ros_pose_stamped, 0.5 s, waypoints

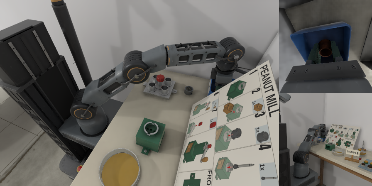R 615 266 41, 15 8 -99, -1 -100 -8, 32. Base. Camera 486 -307 513, -30 63 -72, 92 39 -4
pose: {position: {x: 0.6148, y: 0.2665, z: 0.0405}, orientation: {x: -0.996, y: 0.006, z: -0.076, w: 0.041}}
gripper: {position: 0.0323}
base: {forward: 0.0000, left: 0.0000, turn_left: 0.000}

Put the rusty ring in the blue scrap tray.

pose: {position: {x: 0.6139, y: 0.2663, z: 0.0284}, orientation: {x: -0.996, y: 0.006, z: -0.076, w: 0.041}}
gripper: {position: 0.0463}
base: {forward: -0.0001, left: 0.0000, turn_left: 0.000}
